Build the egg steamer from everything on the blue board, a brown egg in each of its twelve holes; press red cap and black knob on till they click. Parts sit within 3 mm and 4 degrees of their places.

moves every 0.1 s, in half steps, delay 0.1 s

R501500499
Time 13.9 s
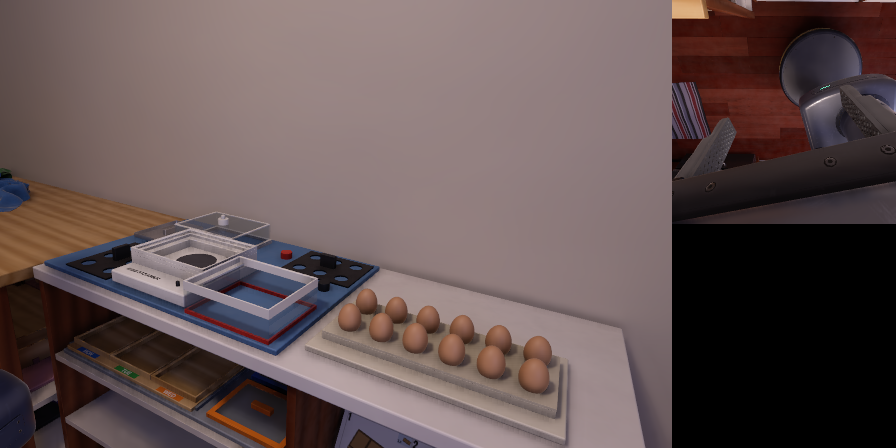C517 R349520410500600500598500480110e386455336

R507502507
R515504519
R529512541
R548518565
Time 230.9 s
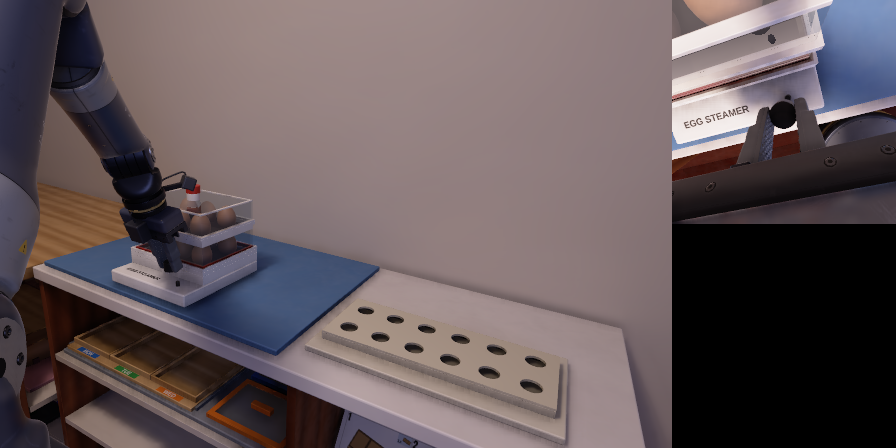C517 R424585444515595528588501452024e425474365

hold
R507508504
R513520510
R512528507
R506528501
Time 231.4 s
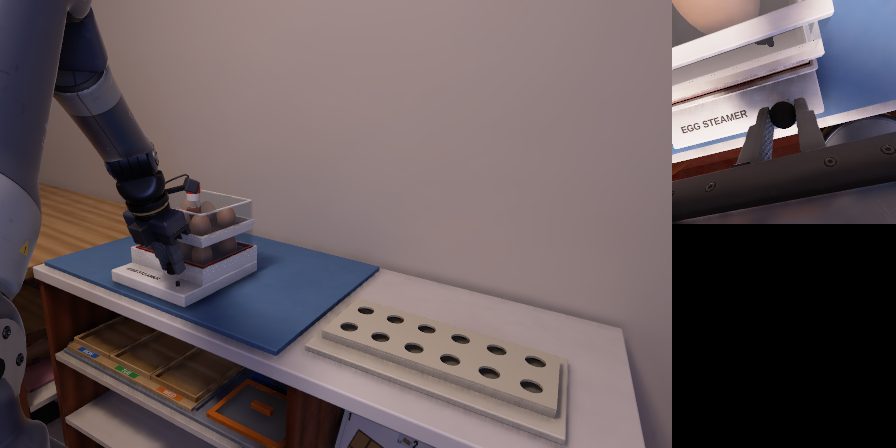C517 R425588445514595528588501452024e425476368

R503522499500500500500
R501516498
R501508498
hold
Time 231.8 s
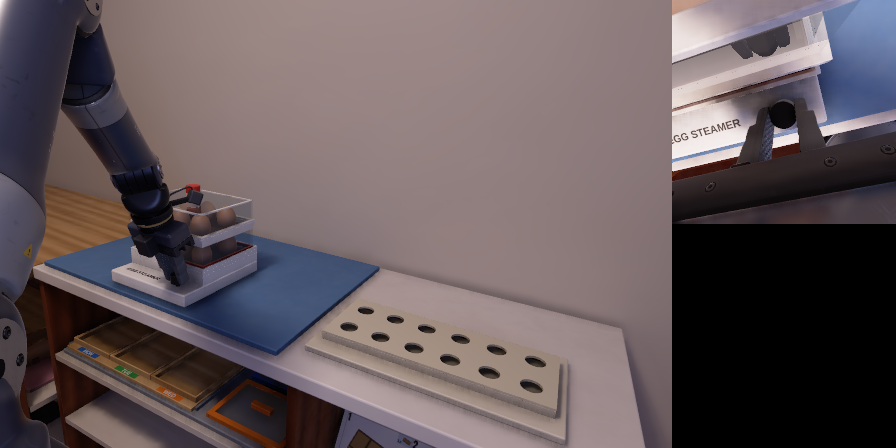C517 R426592445515595527588500452024e425478370

hold
hold
R501502498
R501506498
R501508498
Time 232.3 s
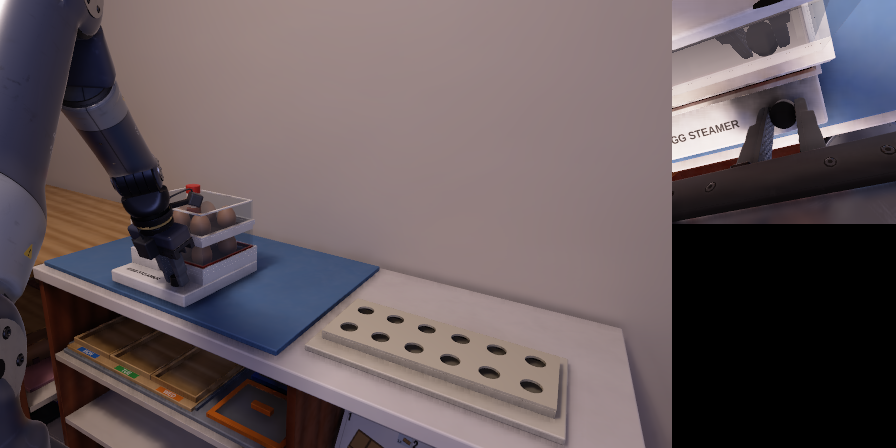C517 R426593445515595527588500452024e425479370

R502508497
R502510497
R502514497
hold
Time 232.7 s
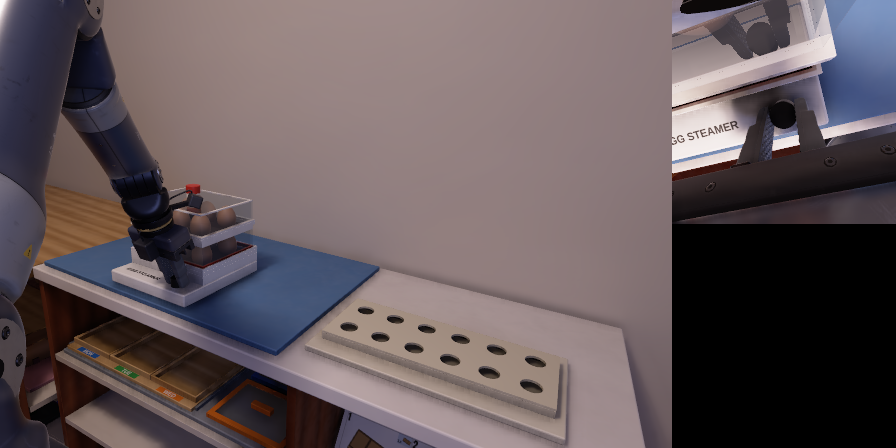C517 R426594446515595528588501452024e425479370

hold
R501504498
R501496498
R501494498
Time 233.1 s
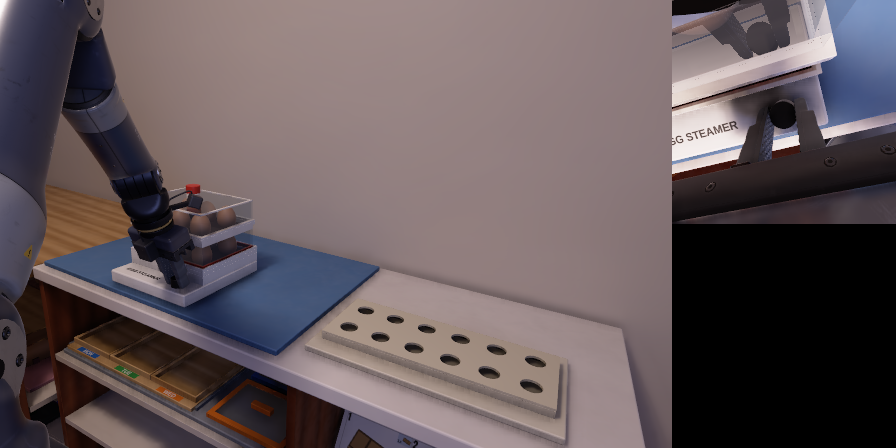C517 R426594445515595528588500452024e425479370

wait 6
R501496498
hold
R501498498
R501498498500500500518
hold
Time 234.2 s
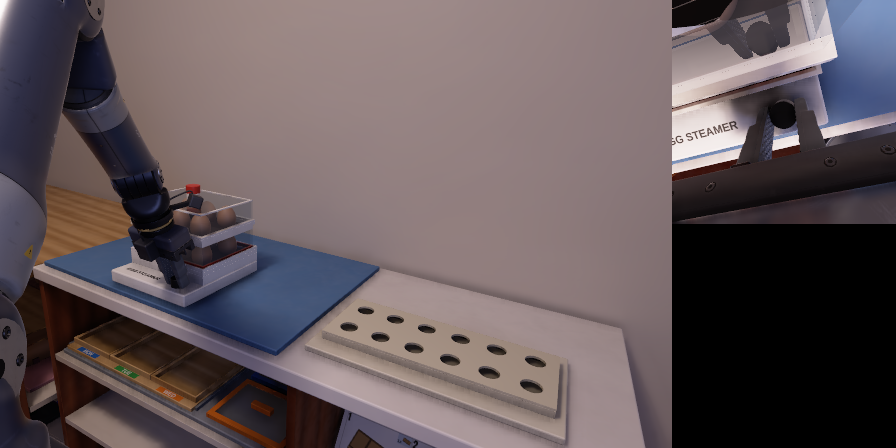C517 R426594445515595527588500452024e425479371

hold
hold
R501500498
hold
hold
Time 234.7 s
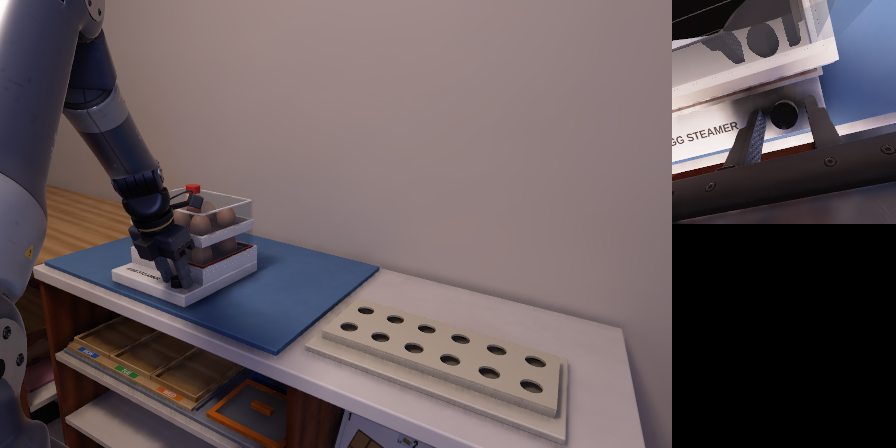C517 R426594446515595527588500452042e425479371

hold
R500486493
R497472489
R493452484
R490438478500500500528
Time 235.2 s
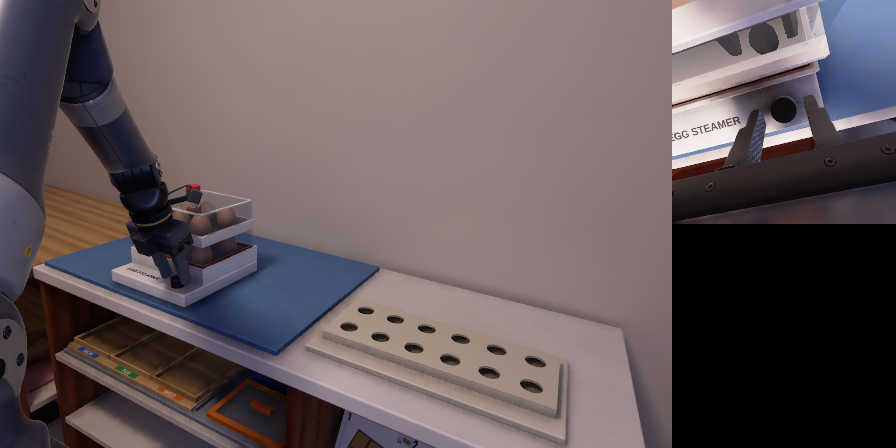C517 R425590444515595527588500452042e425477369

R485428470
R483426462
R479428457
R476432451
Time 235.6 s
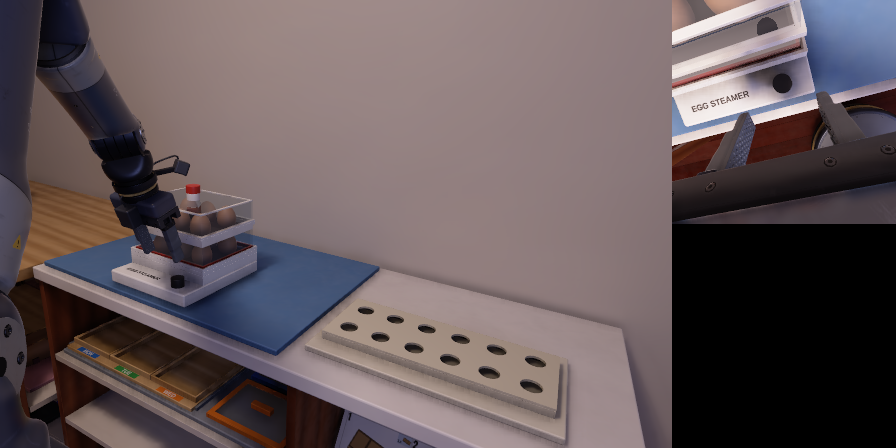C517 R421573437515595527588500452070e424467354

R476436451
R476440454
R484456465
R490470478
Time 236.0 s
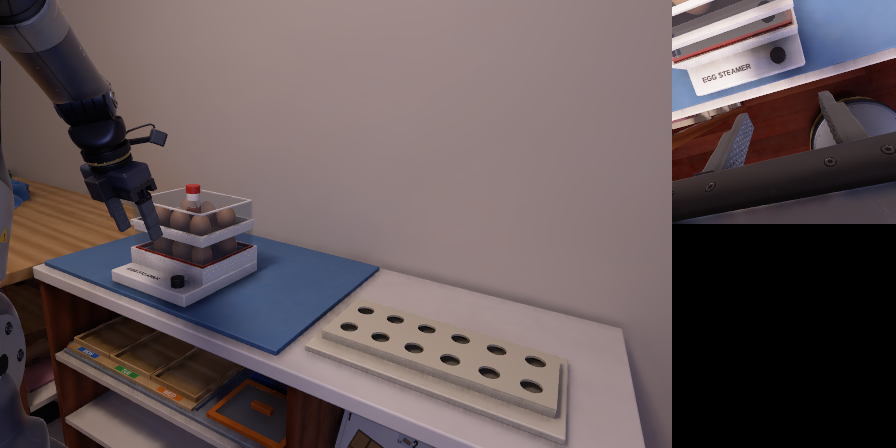C517 R416561427515595527588500452070e424461342

R497486489
R500496496
hold
hold
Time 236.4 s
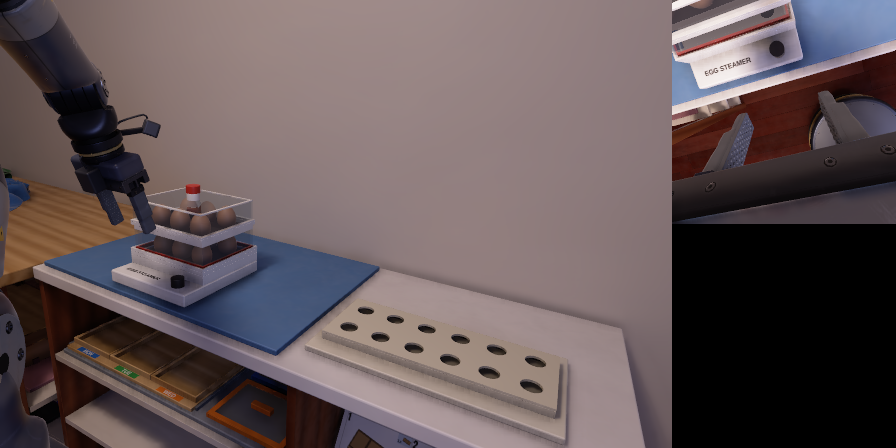C517 R415559426515595527588500452070e425460340

hold
hold
hold
hold
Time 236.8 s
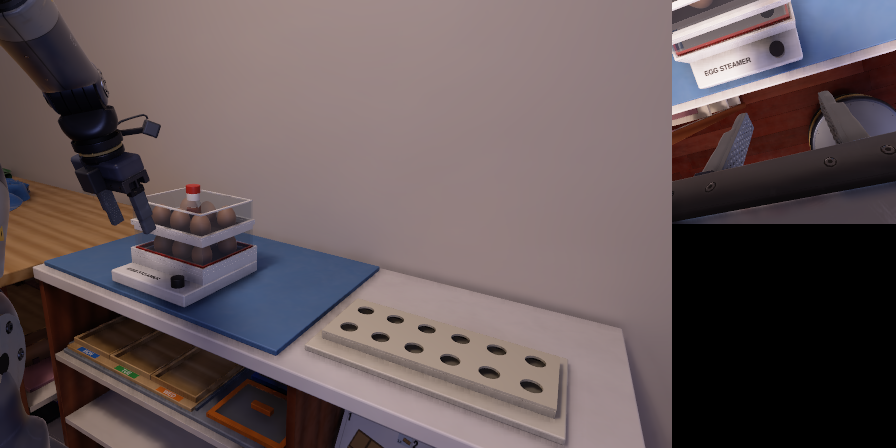C517 R416559426515595527588500452070e424460340

hold
hold
hold
hold
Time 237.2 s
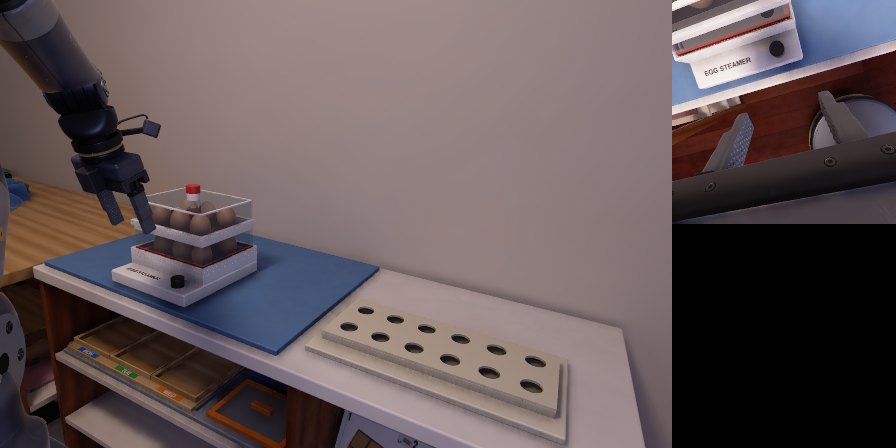C517 R416559426515595527588500452070e424460340

done
